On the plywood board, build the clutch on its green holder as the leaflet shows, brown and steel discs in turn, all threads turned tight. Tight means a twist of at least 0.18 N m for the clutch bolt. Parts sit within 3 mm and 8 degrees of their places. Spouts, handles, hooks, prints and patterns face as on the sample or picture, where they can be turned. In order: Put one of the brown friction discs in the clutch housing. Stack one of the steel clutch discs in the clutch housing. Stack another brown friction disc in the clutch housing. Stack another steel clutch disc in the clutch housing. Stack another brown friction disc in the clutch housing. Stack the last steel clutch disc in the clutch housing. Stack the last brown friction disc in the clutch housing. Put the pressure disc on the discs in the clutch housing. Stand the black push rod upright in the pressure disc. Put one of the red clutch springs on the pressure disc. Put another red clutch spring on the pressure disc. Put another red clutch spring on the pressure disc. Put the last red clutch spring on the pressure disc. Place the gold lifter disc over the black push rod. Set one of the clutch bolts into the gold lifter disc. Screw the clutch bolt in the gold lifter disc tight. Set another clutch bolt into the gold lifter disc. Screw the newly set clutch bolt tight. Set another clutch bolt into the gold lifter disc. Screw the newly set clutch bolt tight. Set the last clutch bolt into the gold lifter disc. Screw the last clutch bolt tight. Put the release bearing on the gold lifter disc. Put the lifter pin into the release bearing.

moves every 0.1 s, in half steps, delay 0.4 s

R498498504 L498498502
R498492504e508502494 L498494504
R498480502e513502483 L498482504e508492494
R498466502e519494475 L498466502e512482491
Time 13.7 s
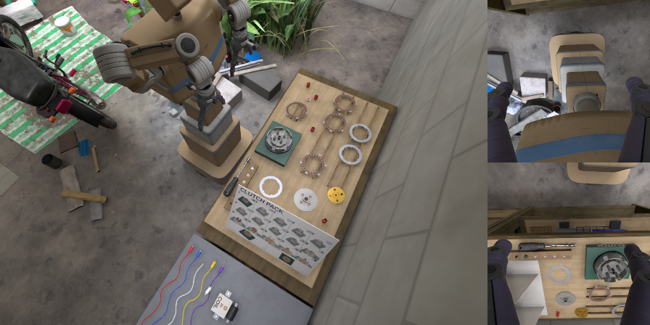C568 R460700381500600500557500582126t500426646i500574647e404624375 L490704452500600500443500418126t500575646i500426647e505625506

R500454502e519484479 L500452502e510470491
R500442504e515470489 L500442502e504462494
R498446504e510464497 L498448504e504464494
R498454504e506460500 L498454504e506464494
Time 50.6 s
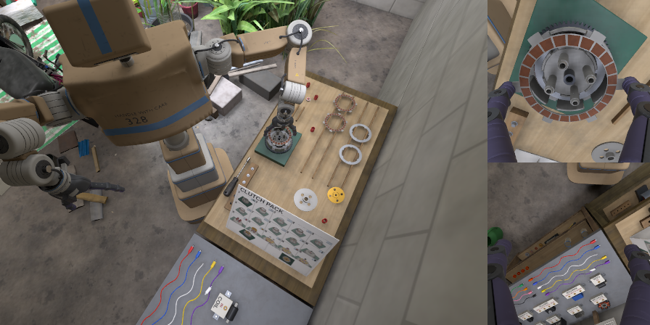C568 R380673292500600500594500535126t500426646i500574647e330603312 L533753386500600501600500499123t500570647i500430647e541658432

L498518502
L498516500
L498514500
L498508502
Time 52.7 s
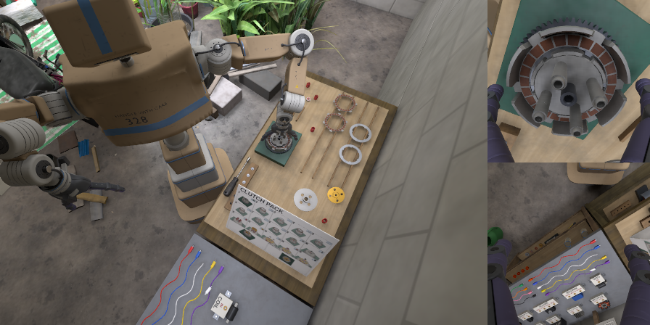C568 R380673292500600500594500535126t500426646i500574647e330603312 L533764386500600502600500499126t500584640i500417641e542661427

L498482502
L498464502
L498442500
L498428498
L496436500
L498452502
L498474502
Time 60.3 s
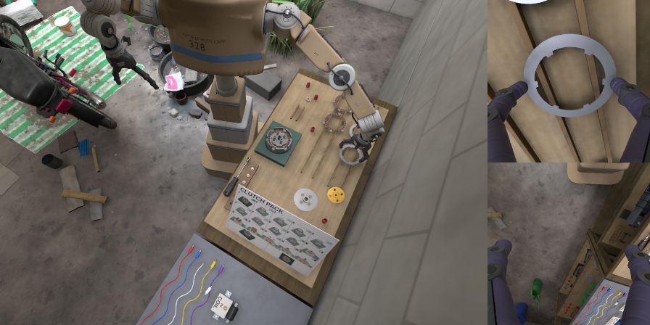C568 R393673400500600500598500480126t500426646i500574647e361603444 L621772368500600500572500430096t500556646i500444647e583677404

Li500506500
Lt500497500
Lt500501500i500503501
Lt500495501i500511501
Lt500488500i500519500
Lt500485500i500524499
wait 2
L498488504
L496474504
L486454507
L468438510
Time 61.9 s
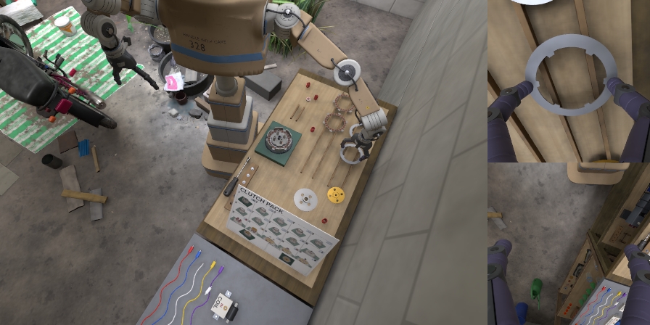C568 R393673399500600500598500480126t500426646i500574647e361603444 L620768368500600500572500431086t500553646i500450647e588672406

L393472522500512502500
L395474524502512502500
L393474526502512502500
L393474524502512502500
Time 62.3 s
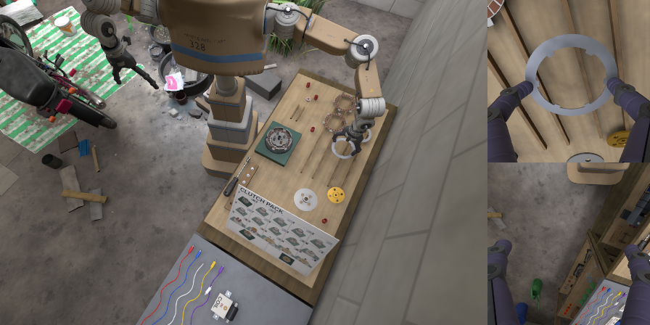C568 R393673400500600500598500480126t500426646i500574647e361603444 L605758372501600499569499428086t500553646i500451647e598662419

L395474524502512504500
L395476524502512504500
L395478524502512502500e478498457
L393482524502512502500e469494446
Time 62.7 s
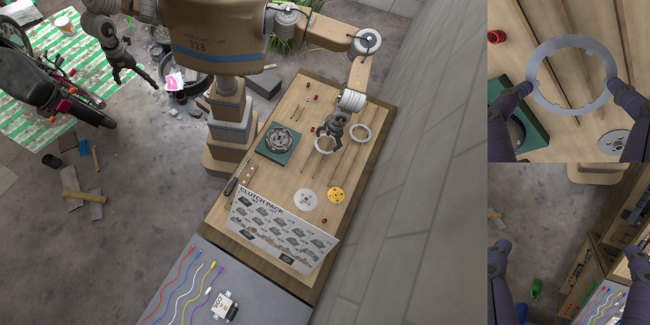C568 R393673399500600500598500480126t500426646i500574647e361603444 L584753376501600499562499422085t500553646i500451647e600661422

L395488524502510502500e458492436
L397496524502510500500e452484431
L405500521500508500500e446478431
L417500521500506500500e442480437
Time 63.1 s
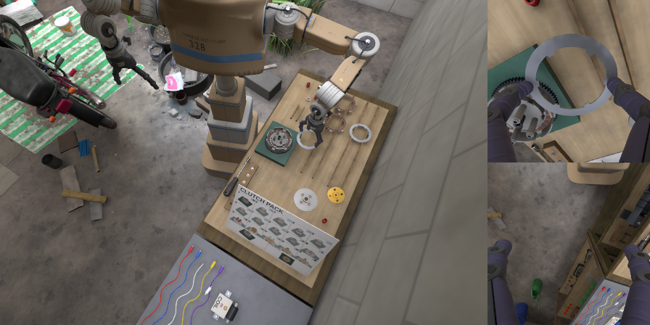C568 R393673400500600500598500480126t500426646i500574647e361603444 L563748380500600499556499417085t500553646i500451647e597661416

L437498518502504502500e453488455
L457500512
L478500507
hold
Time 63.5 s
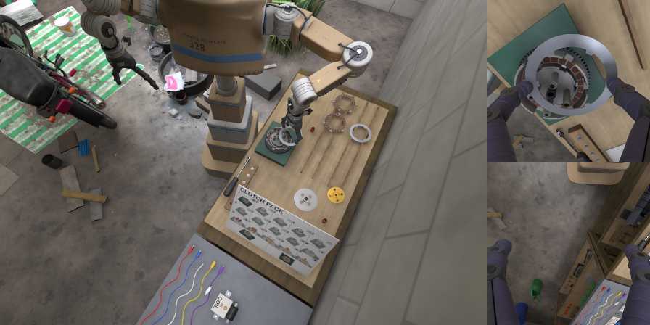C568 R393673399500600500598500480126t500426646i500574647e361603444 L544748384500600499550499413085t500553646i500451647e587658403

hold
hold
hold
L498510502498502502500
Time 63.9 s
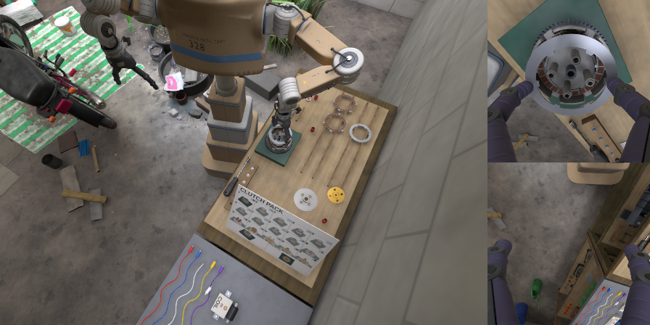C568 R393673400500600500598500480126t500426646i500574647e361603444 L533748387500600500548500412085t500553646i500451647e579656396

L498524502
L500532502498500504500
L500532502
L500526502
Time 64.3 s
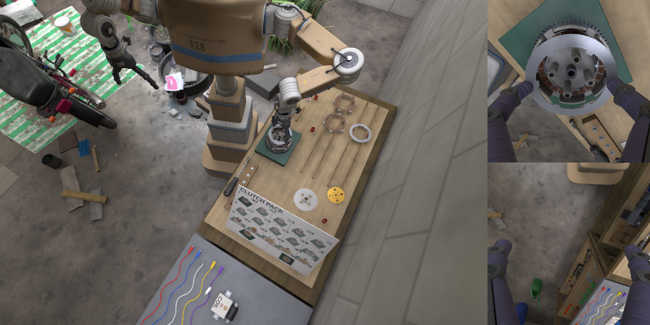C568 R393673400500600500598500480126t500426646i500574647e361603444 L532748387499600500548500412085t500553646i500451647e580656396

L500520504498500502500
L498516502
L500516502
L498516502
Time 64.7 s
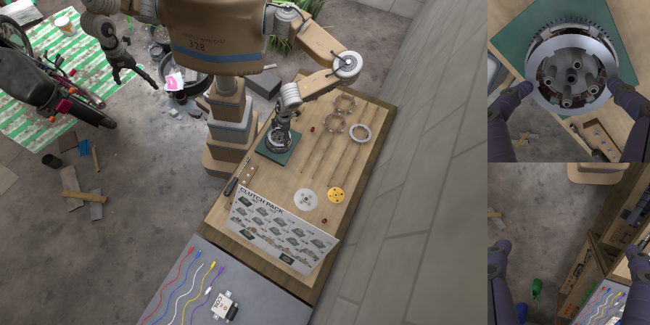C568 R393673400500600500598500480126t500426646i500574647e361603444 L532754387497600499548501412085t500553646i500451647e580660397

L498514502
L498508502
hold
hold
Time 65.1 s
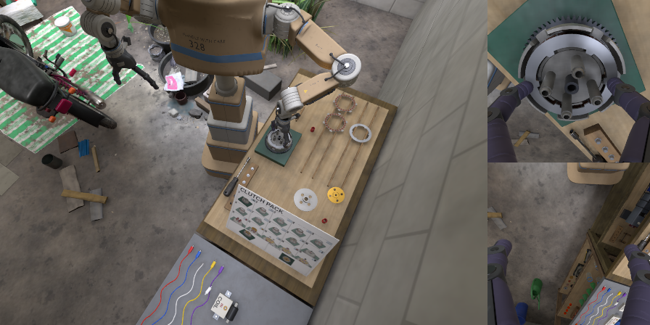C568 R393673400500600500598500480126t500426646i500574647e361603444 L532759387496600499548501412085t500553646i500451647e580663397

hold
Lt500490500i500515500
Lt500498500i500502500
Lt500504500i500494500
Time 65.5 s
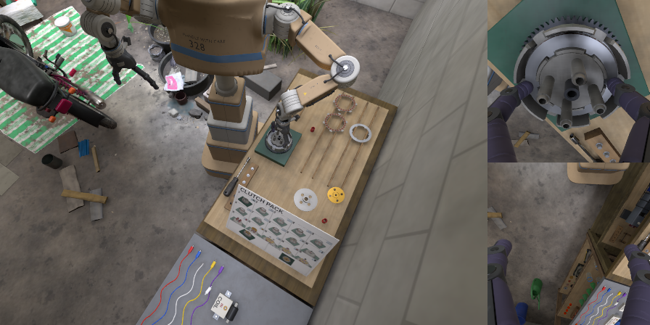C568 R393673400500600500598500480126t500426646i500574647e361603444 L532761387496600499548501412085t500553646i500451647e580664397

Lt500505500i500492500
Lt500506500i500491500
Lt500505499i500492499
Li500498499
Lt500504499
Li500502500
Lt500504500
Lt500504500
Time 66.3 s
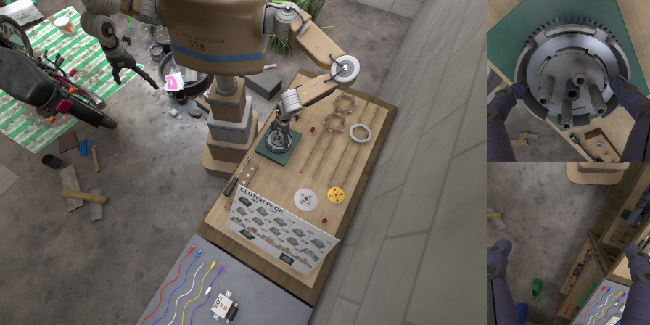C568 R393673400500600500598500480126t500426646i500574647e361603444 L532761387496600499548501412097t500556646i500442647e580664397

hold
L498494500t500510499i500495500
L498484500t500523497i500483500
L498468500t500522496i500481499
L500442502t500512497i500486498
L510426505t500503499
L543442520t500499501
